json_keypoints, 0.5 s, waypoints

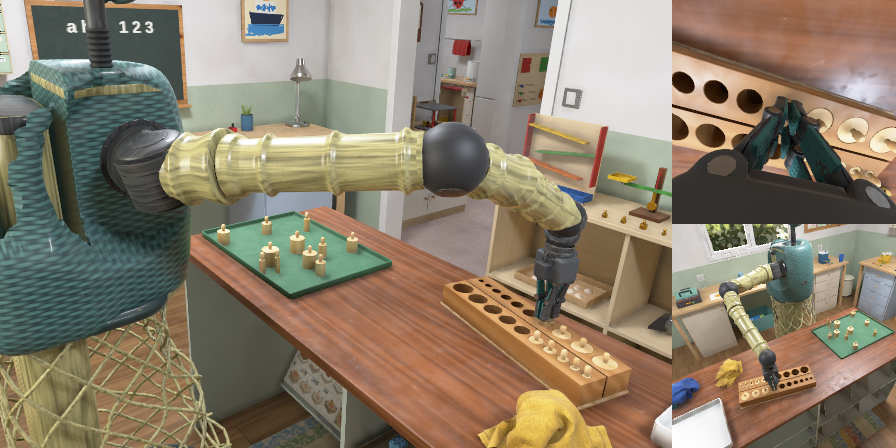R 812 -597 92, 0 0 -100, -20 -98 0, 5. Base. Camera -284 -1191 727, 57 74 -36, 80 -60 3
{"arm": {"points": [812.0, -596.8, 212.1, 814.1, -584.8, 92.1, 809.0, -609.0, 92.1]}, "base": [0.0, 0.0, 0.000]}

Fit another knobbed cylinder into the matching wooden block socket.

{"arm": {"points": [811.3, -595.4, 200.9, 813.2, -586.7, 80.9, 809.1, -606.2, 81.0]}}
